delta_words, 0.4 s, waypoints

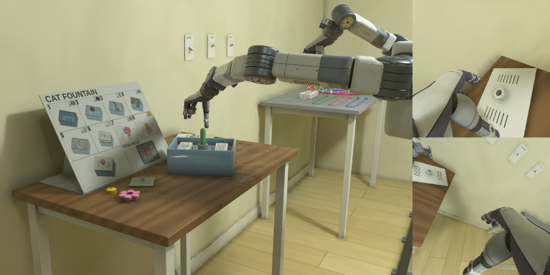R 417 135 1654, 0 100 0, -68 0 73, 96, tips 15 -12 123, 21 106 124, 4 106 125, -13 107 122, -28 104 102. L -35 332 1614, -11 99 12, 64 17 -75, 96, tips 15 12 123, 24 -106 124, 6 -107 125, -10 -40 66, -22 -40 59. Base. Camera 434, 0 24 97, 100 0 0

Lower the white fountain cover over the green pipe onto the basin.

R right 0 tipaway 0t500500500 L left 14 down 16 away 47 tipaway 1 ccw 6 tipleft 1t500500500i500500500m500500500r500500500l500500499 B500500500
